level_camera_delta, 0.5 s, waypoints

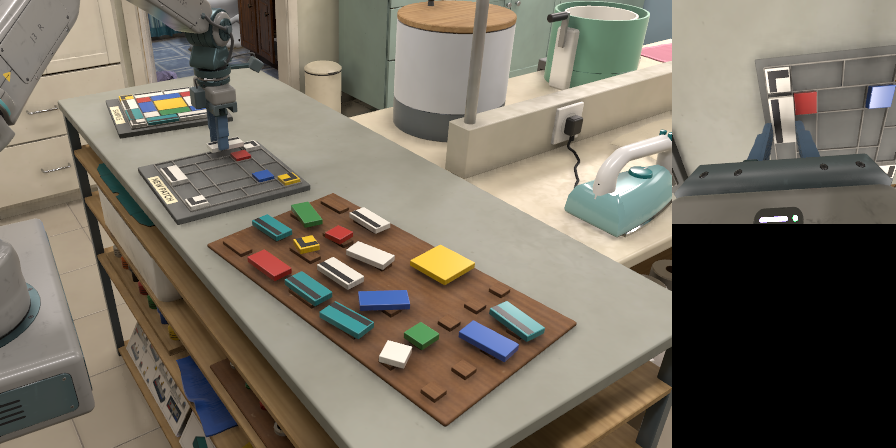R -236 515 1212, 0 100 0, 50 0 -87, 32. Base. Camera 561, 0 51 86, 100 0 0

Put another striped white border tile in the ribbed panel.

R498502501500499500469 B500500500
